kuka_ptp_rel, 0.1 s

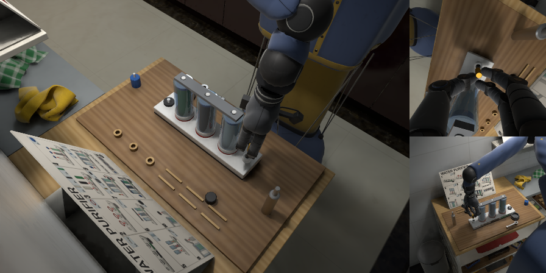R joints 118 10 -111 111 -71 20 173, 639 77 123, 1 -7 -100, 96 27 -1, 1, tips 0 -13 176, 15 16 178, -15 5 176. Torso joints 574. Camera 1069 230 760, -48 -32 -82, -60 80 4

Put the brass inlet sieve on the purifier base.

PTP_REL {A1 -0.34, A2 0.02, A3 0.21, A4 -0.08, A5 -0.28, A6 -0.23, A7 -0.06}
GRIP(0.0)
SET_torso({t1 -1.0})
